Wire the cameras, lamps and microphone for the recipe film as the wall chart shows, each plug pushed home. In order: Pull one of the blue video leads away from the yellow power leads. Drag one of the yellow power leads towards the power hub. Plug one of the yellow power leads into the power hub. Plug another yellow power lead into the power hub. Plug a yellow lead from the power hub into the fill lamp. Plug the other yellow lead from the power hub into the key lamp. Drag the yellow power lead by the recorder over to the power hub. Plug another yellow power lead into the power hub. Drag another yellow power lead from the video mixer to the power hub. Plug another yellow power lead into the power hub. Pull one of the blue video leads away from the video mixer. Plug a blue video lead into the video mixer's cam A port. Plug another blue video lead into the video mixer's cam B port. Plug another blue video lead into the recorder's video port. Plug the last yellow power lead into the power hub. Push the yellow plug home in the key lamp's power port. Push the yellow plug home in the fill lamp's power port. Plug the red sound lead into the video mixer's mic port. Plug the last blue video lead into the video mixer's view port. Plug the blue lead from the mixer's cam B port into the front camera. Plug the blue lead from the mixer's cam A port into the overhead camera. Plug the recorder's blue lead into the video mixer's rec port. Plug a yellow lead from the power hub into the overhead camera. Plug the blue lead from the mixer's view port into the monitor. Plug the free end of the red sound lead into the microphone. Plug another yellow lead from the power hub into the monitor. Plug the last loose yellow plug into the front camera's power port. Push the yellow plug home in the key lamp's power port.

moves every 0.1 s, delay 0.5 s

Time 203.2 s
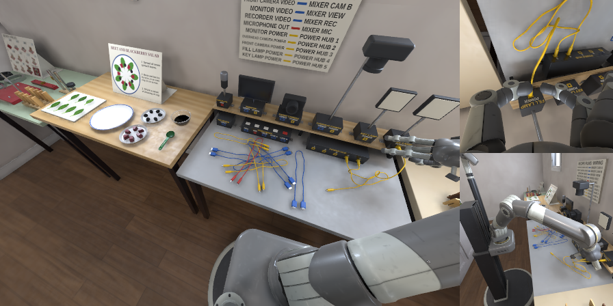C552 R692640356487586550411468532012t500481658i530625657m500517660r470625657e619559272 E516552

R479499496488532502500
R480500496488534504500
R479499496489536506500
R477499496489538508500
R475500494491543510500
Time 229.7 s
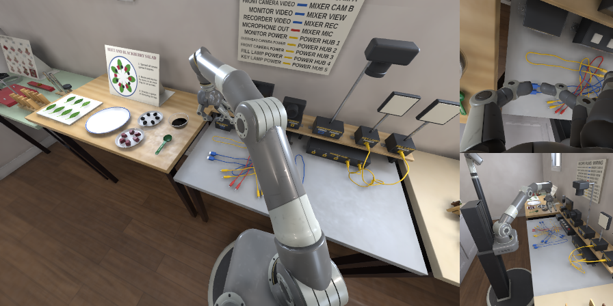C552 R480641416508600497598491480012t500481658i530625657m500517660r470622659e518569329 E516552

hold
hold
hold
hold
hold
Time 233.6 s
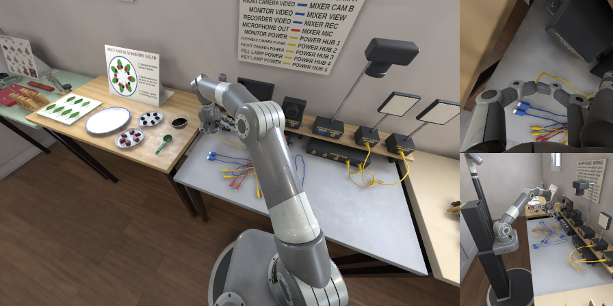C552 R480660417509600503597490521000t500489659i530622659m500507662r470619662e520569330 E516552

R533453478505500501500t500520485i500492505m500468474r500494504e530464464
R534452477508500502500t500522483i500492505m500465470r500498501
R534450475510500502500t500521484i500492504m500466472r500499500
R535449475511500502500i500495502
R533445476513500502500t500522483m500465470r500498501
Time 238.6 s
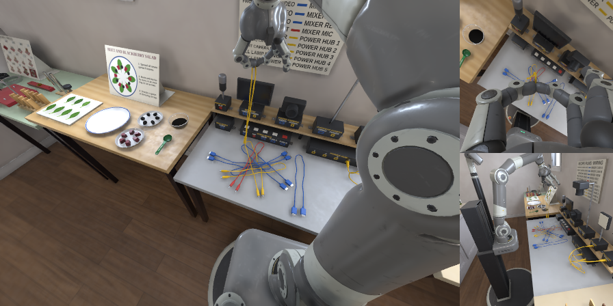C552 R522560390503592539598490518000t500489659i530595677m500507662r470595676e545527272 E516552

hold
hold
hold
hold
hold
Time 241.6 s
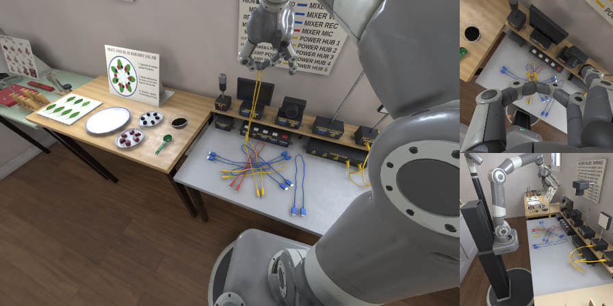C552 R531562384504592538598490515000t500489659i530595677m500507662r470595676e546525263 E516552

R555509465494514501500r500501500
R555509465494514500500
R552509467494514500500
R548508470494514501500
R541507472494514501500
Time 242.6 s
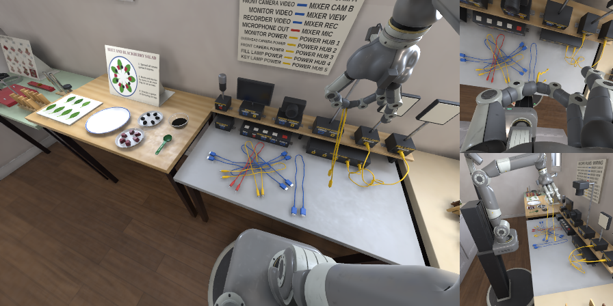C552 R586571348513597520596492475000t500489659i530594676m500507662r470594677e544526244 E516552

R541509449495513503500
R542510449495513503500
R541509448496512502500
R541509449497510502500
R540509450497508502500
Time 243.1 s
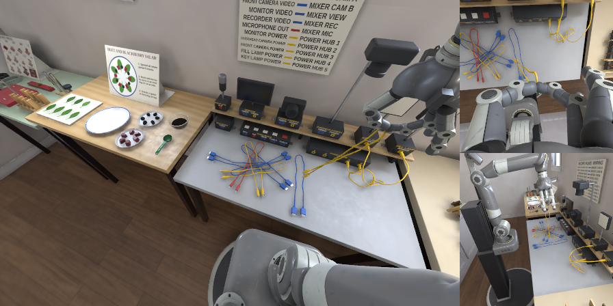C552 R606576328513599507587492450000t500489659i530594676m500507662r470594677e544526242 E516552

R538509453497507501500
R531507461498505501500
R523505471499503500500
R514503484
R506502494499501500500t500521483m500466471
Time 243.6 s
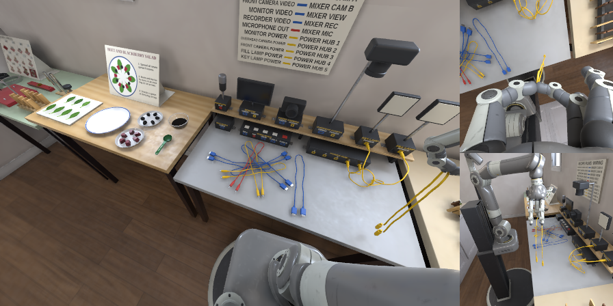C552 R628581299507600499573494432000t500489659i530594676m500507662r470594677e544526243 E516552

R501503502t500520485i500499501m500469474r500499500
R498508510499500499500t500516488i500495502m500473479r500496501
R494519525t500513491i500494503m500478484r500495502
R491529540t500512492i500497501m500480486r500498501
R490535549499500499500i500501500r500501500
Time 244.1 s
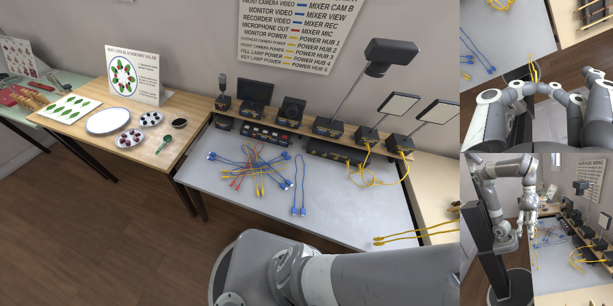C552 R643585280504600496567494426000t500489659i530594676m500507662r470594677e548525248 E516552

R489538551t500514490i500504499m500477483r500503499
R487539552500500499500t500516488m500474480
R488540552500500499500t500518487i500503499m500471477r500502499
R489541547t500520485m500468474r500502499
R490542541500500499500t500522483m500466470
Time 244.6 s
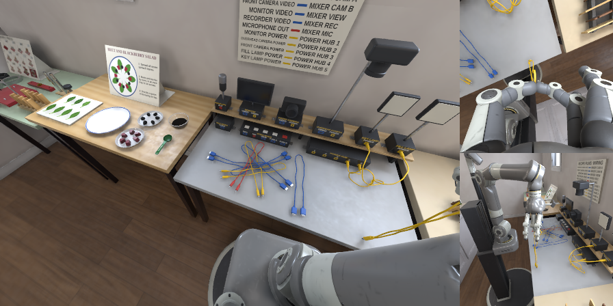C552 R642593290505600495567493426000t500489659i530589678m500507663r470590678e550525250 E516552

R491545538t500523482m500465469
R492549536501500499500
R492552535500500498500
R492553535
R491554537
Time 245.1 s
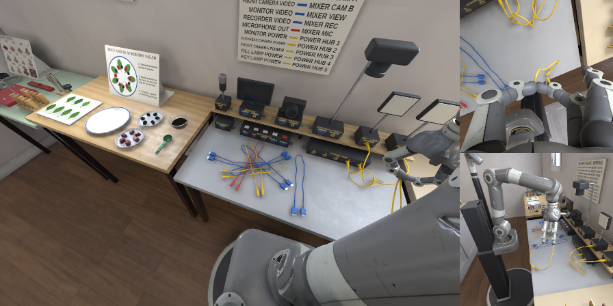C552 R635615318506600492567490426000t500489659i530594677m500507662r470593677e557526262 E516552

R492554537500500499500
R492553536500500498500
R493550535
R494542530
R496533522
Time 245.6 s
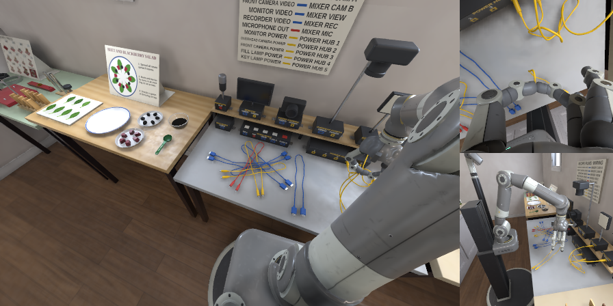C552 R631643339507599490567488427000t500489659i530594677m500507662r470594677e564531281 E516552

R497520514
R499509507
Rt500521483i500499500m500466471
Rt500518486i500497501m500470476r500496501
R500500500t500515489i500494502m500475481r500494502
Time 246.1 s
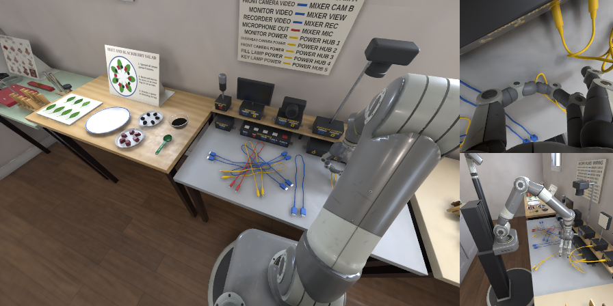C552 R627671357509599489566486427000t500490659i530594677m500507662r470594677e571542303 E516552

Rt500512492m500479486
Ri500498501m500480486r500499501
Rt500506494i500506497m500488490r500508497
Rt500496498i500519490m500502495r500517492
Rt500489498i500530482m500512497r500531481
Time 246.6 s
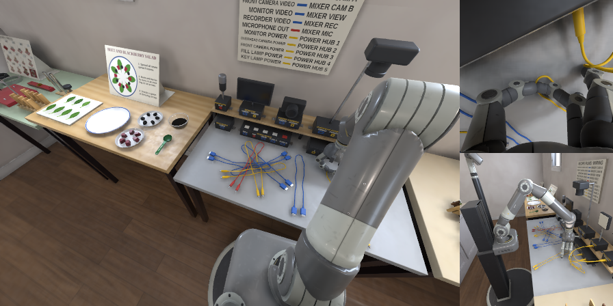C552 R626676361509599490566486427000t500489659i530593677m500507662r470594677e572546308 E516552

R500500500t500488499i500522487m500514498
Ri500515490m500513501r500516489
Ri500509493m500506501r500508493
hold
R500498500
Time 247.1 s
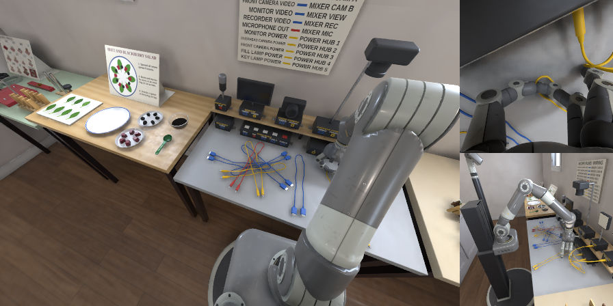C552 R626676361509599490566486427000t500489658i530596675m500507661r470597675e572546308 E516552

R501493498t500500501r500504496
R501485495
R502476491
R502470490
R502474491
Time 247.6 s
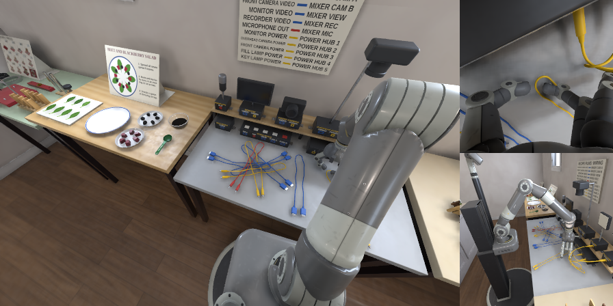C552 R626676361509599490566487427020t500477657i530624658m500521660r470622659e572546308 E516552

R501482494499500500500r500503497
R501491497
hold
hold
hold
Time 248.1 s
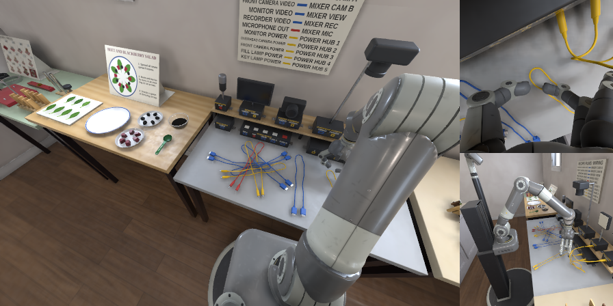C552 R627665358509599491566487426021t500477658i530624657m500521660r470622660e569540300 E516552

Rr500503497
hold
hold
Rr500503497
hold
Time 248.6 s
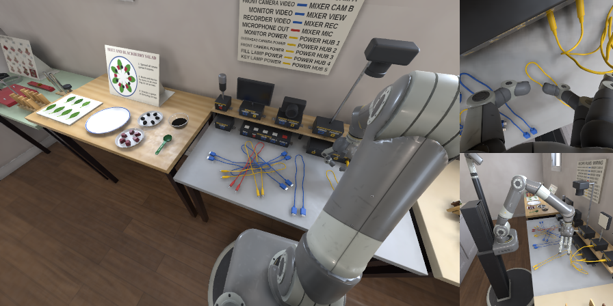C552 R627661356509599490566486427021t500477658i530625657m500521660r470621660e569539299 E516552

Rr500503497
Rr500503497
Rr500503497
R500498500t500504500m500495500r500507494
R500491500t500503498i500499500m500495498r500507494
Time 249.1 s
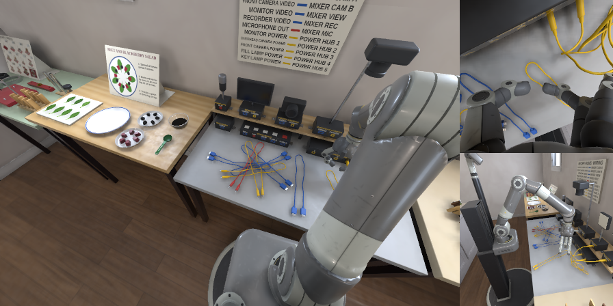C552 R627661356509599490566486427021t500477658i530625657m500521660r470619662e569539299 E516552

R500484499t500510495i500497503m500484492r500504497
R501477496500499500500t500502499i500500499m500496498r500503497
R504476488500496500500t500508496i500496504m500488494r500498501
R510483469501491501500t500496502i500502498m500505504r500502498
R515493449501487502500t500498502m500506504r500505496
R520498434501483502500r500503497
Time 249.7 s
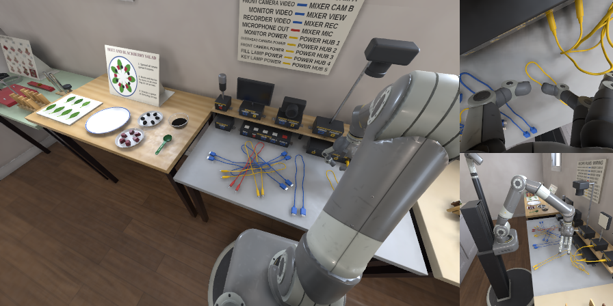C552 R627660356509599490567486427016t500479658i530624657m500518660r470621660e568539298 E516552

R522500427501480502500i500504496r500505496
R522501425501480503500i500503497
R522505426501481503500
R521514432501482503500
R518521443500484502500
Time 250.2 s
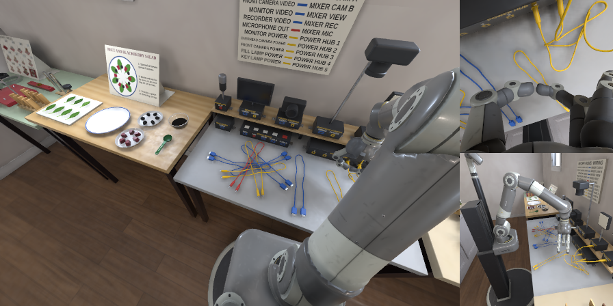C552 R631650343509599492576488436006t500483656i530622659m500512658r470620661e566532286 E516552

R512521463499490501500i500503497
R506516481499495500500
R502508493
Ri500503497
R500499500500500500500i500503497
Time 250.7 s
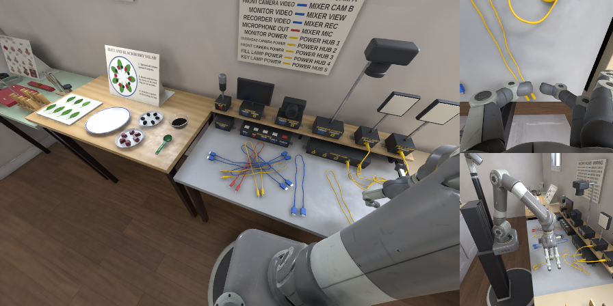C552 R643653303506600499594494468011t500481657i530620661m500516660r470625657e566528269 E516552

Ri500506495
R500500501i500507494
hold
hold
R499500500
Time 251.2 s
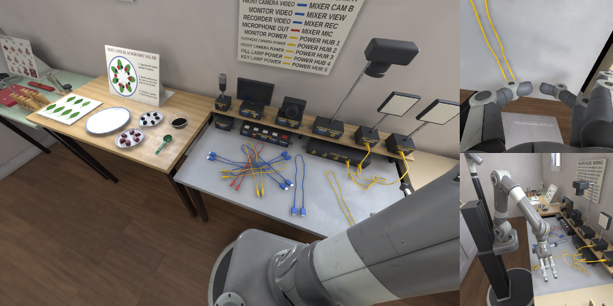C552 R646660292505600499597495478011t500481658i530619662m500516660r470625657e570529269 E516552

hold
hold
R499500500
R493500497500501500500
R486499494500502500500
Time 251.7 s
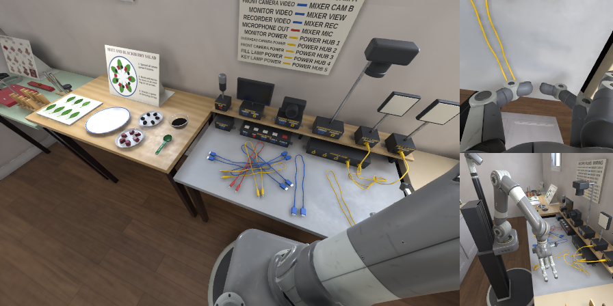C552 R646660292505600499597495478011t500481658i530624657m500516660r470625657e570529269 E516552

R477499490500503500500
R471500488500504500500
R475500490500503500500
R483500493500502500500
R491500497
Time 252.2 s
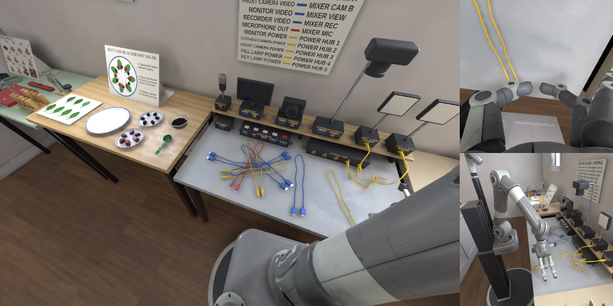C552 R644660291505600499597495477011t500481658i530625657m500516660r470625657e569529268 E516552

R497500499
hold
hold
hold
hold
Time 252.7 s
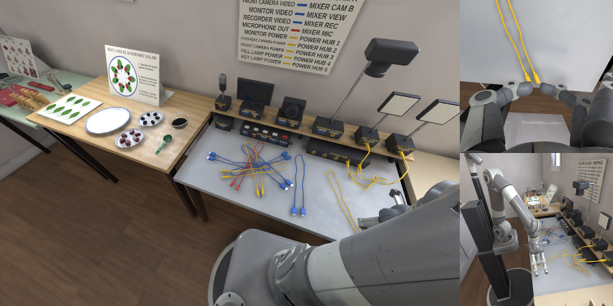C552 R632660286506600499596494472011t500481658i530625657m500516660r470625657e559526260 E516552

hold
R500499499
hold
R500500500
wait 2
R500502500
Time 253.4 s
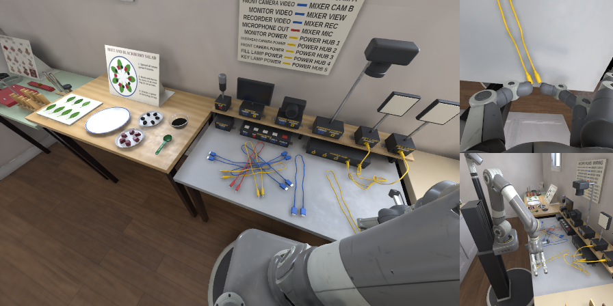C552 R632660286505600499596495472011t500481658i530625657m500516660r470625657e559526260 E516552

R501506501
R501513502
R501519503500499500500
R501522502
R500523501500499500500
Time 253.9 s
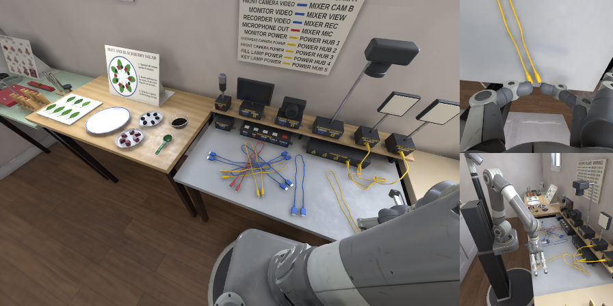C552 R632660286505600499596495472011t500481658i530625657m500516660r470625657e559526260 E516552

R500523501
R500520500
R500514500
R500507500
R500504499
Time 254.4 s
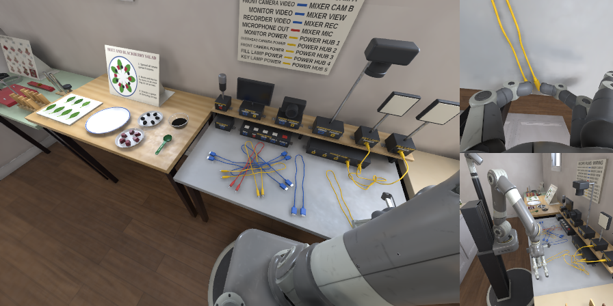C552 R632670287505600499596495473011t500481658i530625657m500516660r470625657e565527265 E516552

Rt500499502
Rt500502502m500496500
R499502499t500503502
Rt500503502m500495501
Rt500503501m500495500
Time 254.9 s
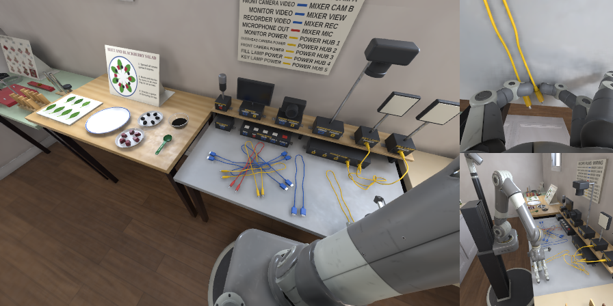C552 R633677288505600499596495473010t500483656i530625657m500516660r470625657e572530271 E516552

Rt500503501m500495500
Rt500503501m500499499
Rt500501500i500499501m500495497r500498502
R500498499t500501499i500498502m500494497r500496503
R500493499i500497503
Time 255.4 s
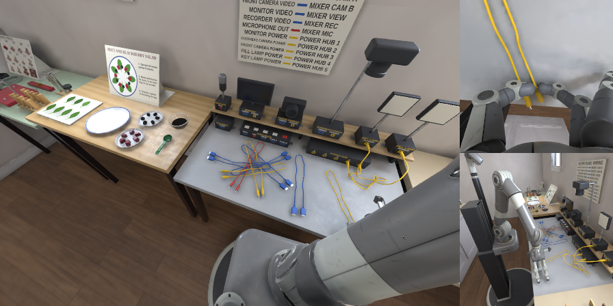C552 R633677288505600499596495473003t500486657i530625657m500512660r470625657e572530271 E516552

R500486499
R500482499t500503499i500497502m500494497r500496503
R500485500i500496503r500494504
R500490501t500504498i500496503m500493496r500494505
R500495501t500505498i500492506m500492496r500494504
